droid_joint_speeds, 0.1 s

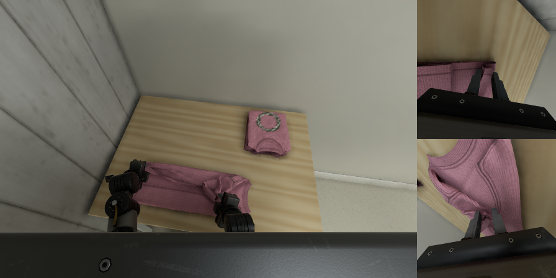R joints -23 -1 -35 102 26 -42 108, 328 -45 38, 58 21 -79, -80 30 -51, 24. L joints -10 -10 14 97 -3 -49 64, 460 279 34, 60 3 -80, 79 -20 59, 24. Torso joints 945. Base. Head 0 58. Camera 119 0 827, 53 0 -85, 0 -100 0

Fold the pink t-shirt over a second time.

[-0.12, 0.01, -0.02, 0.17, 0.08, -0.12, -0.09, 0.78, -0.13, -0.03, 0.01, 0.17, -0.05, -0.03, 0.01, 0.79, 0.000, 0.000, 0.000, 0.00, 0.00, 0.00]
